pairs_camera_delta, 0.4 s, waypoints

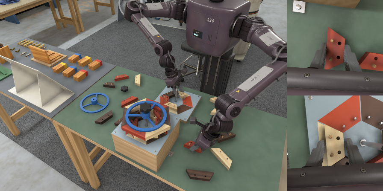R 207 -12 1196, 40 81 43, -52 58 -62, 41. L 229 226 943, -30 57 76, 49 -59 64, 32. Base. Camera 822, -5 -75 -65

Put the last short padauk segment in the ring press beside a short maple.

R: position x=-4 y=-54 z=-47 rotation rx=-0.1 ry=+0.4 rz=+0.4 grip=+11 | L: position x=-3 y=-45 z=-19 rotation rx=-0.5 ry=-4.9 rz=-4.0 grip=-32 | base forward=+0 left=+0 turn_left=+0.0
